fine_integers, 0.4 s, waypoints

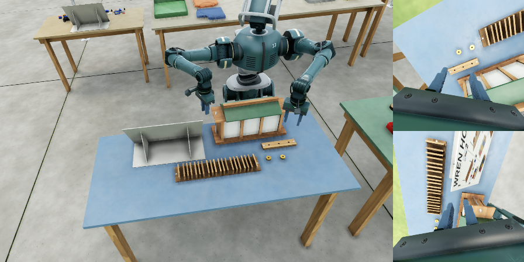R 430 -380 311, 0 0 -100, -93 -38 0, 24. L 560 35 281, 0 0 -100, -59 -81 0, 52. Base. Camera 1494 -513 1203, -72 5 -69, 13 99 -5
43033,-37971,31085,-26071,17493,-28,2378,55982,3528,28072,-29843,9795,50,5169,0,0,0

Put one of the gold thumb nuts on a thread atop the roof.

42995,-37982,31097,-26069,17490,-34,2378,56232,3186,14412,-29845,9790,43,5169,49,-10,2
